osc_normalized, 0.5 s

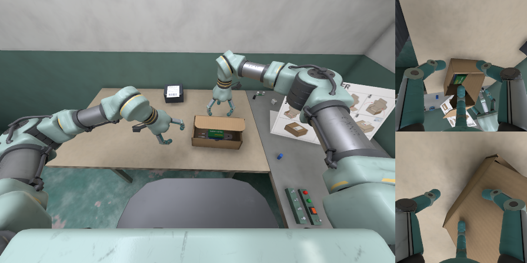R 619 -111 116, 4 0 -100, -100 5 -4, 88, tips 0 -52 147, 45 26 146, -44 27 146. L 461 109 139, 30 -32 -90, 75 66 2, 66, tips 0 41 147, 36 -21 147, -35 -20 147. Base. Head 0 52. Camera 102 1 602, 61 0 -79, 0 -100 0

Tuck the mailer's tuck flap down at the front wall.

[0.001, -0.002, -0.001, 0.003, 0.001, -0.002, -0.27, 0.000, 0.000, 0.000, 0.000, 0.000, 0.000, -0.006, 0.002, 0.000, -0.328, -0.217, 0.110, 0.267, 0.421, 0.243, 0.07, 0.000, 0.000, 0.000, 0.000, 0.000, 0.000, 0.000, 0.000, 0.000, 0.000, 0.000, 0.000, 0.000, 0.000]
